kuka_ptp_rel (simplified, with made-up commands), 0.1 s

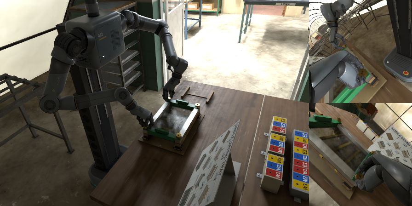R joints -16 37 -41 126 -9 -61 43, 394 -144 100, 0 0 -100, 99 16 0, 18, tips 18 29 123, 25 64 125, 6 64 124, -13 42 57. L joints 30 66 -60 116 93 -52 -63, 399 149 100, 0 0 -100, 23 97 0, 17, tips 17 -31 123, 25 -68 125, 6 -60 123, -14 -43 56. Torso joints 818. Base. Camera 916 -933 893, -41 71 -57, 88 46 -6

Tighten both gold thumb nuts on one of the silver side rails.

R: PTP_REL {A1 -0.42, A2 -4.82, A3 -0.45, A4 -2.05, A5 -6.18, A6 -4.84, A7 6.98}
R: GRIP(3.4)
R: SET_thumb({thumb_x -0.9, thumb_y -1.3, thumb_z 1.6})
R: SET_ring({ring_x -0.2, ring_y 1.8, ring_z -0.4})
L: PTP_REL {A1 2.38, A2 -2.27, A3 -0.91, A4 -2.45, A5 1.52, A6 -5.76, A7 -7.51}
L: GRIP(0.0)
SET_base({forward 0.1, left 0.0, turn_left -0.06})
